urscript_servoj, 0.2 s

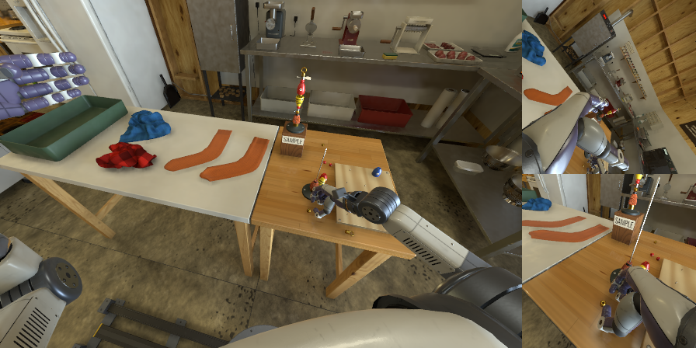R joints -23 51 7 127 45 -50 50, 433 -294 830, 13 48 -87, 97 -25 0, 14, tips 17 26 106, 18 66 107, 6 44 74, -10 40 66, -21 39 60. L joints 48 21 17 119 83 -92 93, 480 182 1299, -4 -100 7, -98 5 20, 96, tips 15 12 123, 21 -106 124, 4 -106 125, -13 -107 122, -28 -104 102. Torso joints 675. Camera 128 -22 1386, 66 -19 -73, -27 -96 0
servoj([-0.3987, 0.8880, 0.1163, 2.2096, 0.7820, -0.8694, 0.8706]) # right
rq_move(219) # right
set_thumb([0.017, 0.026, 0.106]) # right
set_index([0.018, 0.066, 0.107]) # right
set_middle([0.006, 0.044, 0.074]) # right
set_ring([-0.010, 0.040, 0.066]) # right
set_little([-0.021, 0.039, 0.060]) # right
servoj([0.8408, 0.3661, 0.2958, 2.0849, 1.4401, -1.6019, 1.6186]) # left
rq_move(0) # left
set_thumb([0.015, 0.012, 0.123]) # left
set_index([0.021, -0.106, 0.124]) # left
set_middle([0.004, -0.106, 0.125]) # left
set_ring([-0.013, -0.107, 0.122]) # left
set_little([-0.028, -0.104, 0.102]) # left
set_torso([0.675])

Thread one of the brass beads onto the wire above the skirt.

servoj([-0.3918, 0.8744, 0.0957, 2.1932, 0.7688, -0.8559, 0.8631]) # right
set_index([0.017, 0.064, 0.107]) # right
set_ring([-0.010, 0.040, 0.065]) # right
set_little([-0.021, 0.039, 0.059]) # right
